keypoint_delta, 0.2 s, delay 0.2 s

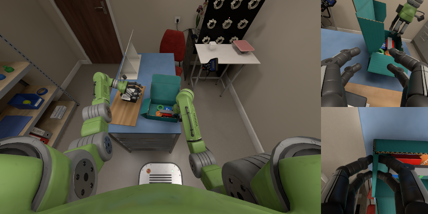R 126 676 372, 1 99 17, -100 0 7, 2, tips 19 -7 145, 18 11 146, -18 9 145, -18 -10 145. L -148 587 502, 91 42 -7, 0 -15 -99, 55, tips 19 36 147, 18 -36 147, -18 -36 146, -18 36 147. Base. Head 0 57. Camera 1578, 0 84 54, 100 0 0

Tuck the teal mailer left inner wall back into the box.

R500503500494499500503499499t500531479i500457468m500460470r500542469 L497496496477530482507493489t500500500i500499500m500500500r500500500 B500500500
